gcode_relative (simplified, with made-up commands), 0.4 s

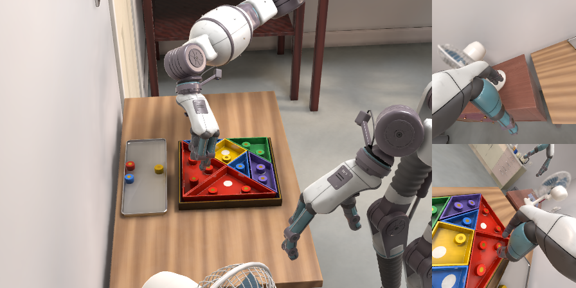R 641 -185 82, 21 7 -98, -1 100 7, 15, tips 21 33 153, 23 83 155, 9 54 93. L 591 317 247, 0 0 -100, -100 0 0, 119, tips 21 13 152, 30 -130 154, 6 -130 154. Base. Camera 1117 1041 1132, -31 -73 -61, -91 40 -1

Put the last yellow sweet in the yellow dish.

T1 G91 G1 X56.6 Y-61.7 Z-10.1 A-0.7 B1.2 C-16.2 S15.3
